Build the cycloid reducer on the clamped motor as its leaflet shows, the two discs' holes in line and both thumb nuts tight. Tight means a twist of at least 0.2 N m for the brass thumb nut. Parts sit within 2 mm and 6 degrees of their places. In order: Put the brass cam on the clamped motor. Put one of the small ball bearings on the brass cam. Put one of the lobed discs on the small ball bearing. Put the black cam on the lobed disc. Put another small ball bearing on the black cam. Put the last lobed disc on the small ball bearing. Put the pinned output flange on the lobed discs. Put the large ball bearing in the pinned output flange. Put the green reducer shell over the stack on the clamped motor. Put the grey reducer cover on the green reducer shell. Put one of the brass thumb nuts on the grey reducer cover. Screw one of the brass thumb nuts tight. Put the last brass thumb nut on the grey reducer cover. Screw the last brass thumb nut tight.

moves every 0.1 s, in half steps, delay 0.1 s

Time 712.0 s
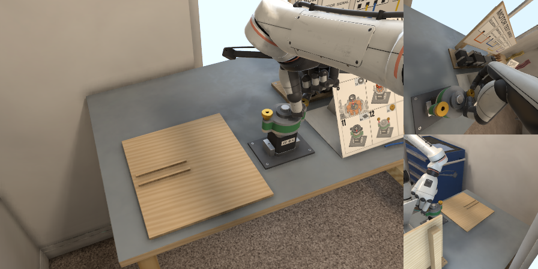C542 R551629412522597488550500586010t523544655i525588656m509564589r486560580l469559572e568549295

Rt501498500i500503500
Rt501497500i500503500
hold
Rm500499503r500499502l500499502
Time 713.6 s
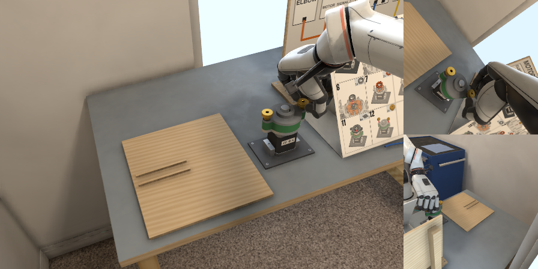C542 R550629413523596512450501586014t524541655i524592656m509561605r486557594l469556584e574549279

R503498499501456503500
R502500501499456502500
R500500500499454502500
R500500500499450502500
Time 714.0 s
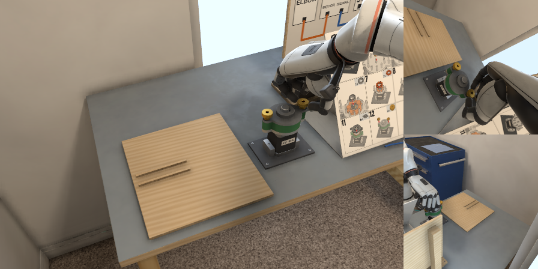C542 R550629414518596519426501568014t524541655i524592656m509561605r486557594l469556585e574548280

R500498500499450502500
R501498503499448502500t500501500i500499500
R501500503499462502500t500505500i500495500
R500500500497486501500
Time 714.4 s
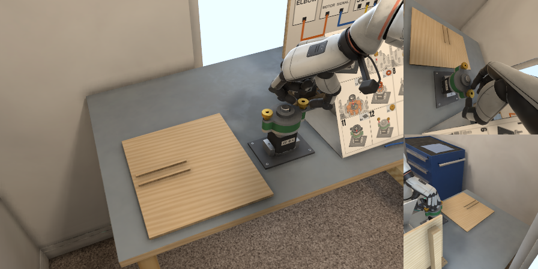C542 R549629414509596525407500536013t524542655i524592656m509561605r486557594l469556585e574549288

R501500498498512499500t500499500i500499500
R501498498500536500500t501505497i501496497m500501498r500500498l501500498
R499498497499548502500t502513494i502489494m500500495r500500496l501500496
R501498498500550500500t503522490i504480490r500500496
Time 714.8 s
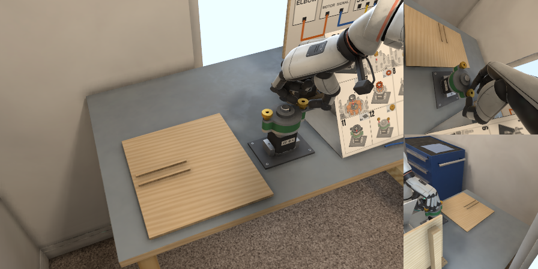C542 R550629414513597522413500549008t524545654i525587655m509562604r486557593l470556583e574549287

R499496497502552501500m500500495r500500496l501501496
R499496497503548499500t503519492i503483493m500500495r500500496l501501496
R499496497503546499500t503518493i502485494r500501496
R499496497503544499500t503515494i502487495m500500496r500501496l500501497
